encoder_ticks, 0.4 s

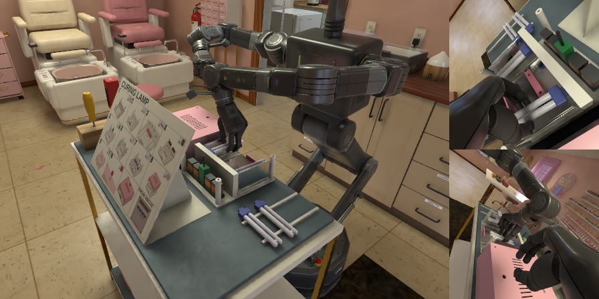R joints 56 92 -43 125 133 -44 -44, 373 -236 204, 19 37 -91, 41 81 42, 14, tips 15 32 125, 24 61 126, 6 61 125, -10 40 66, -21 40 59. L joints 102 -1 -99 77 94 -108 162, 454 -32 83, -7 -19 -98, -6 -98 19, 21, tips 14 -30 124, 24 -66 125, 6 -66 125, -11 -43 56, -22 -42 51. Torso joints 241. Base. Camera 979 609 577, -53 -66 -53, -79 62 2
2686,3094,1555,3476,3566,1549,1545,14,15,32,125,24,61,126,6,61,125,-10,40,66,-21,40,59,3206,2031,919,2926,3118,820,3890,21,14,-30,124,24,-66,125,6,-66,125,-11,-43,56,-22,-42,51,241,0,0,2048

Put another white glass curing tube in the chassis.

2688,3094,1557,3476,3567,1547,1547,14,15,32,124,24,61,125,6,61,125,-10,40,66,-21,39,59,3204,2030,923,2915,3110,817,3882,6,16,-46,119,23,-58,123,6,-58,122,-11,-43,56,-22,-42,51,240,0,0,2048
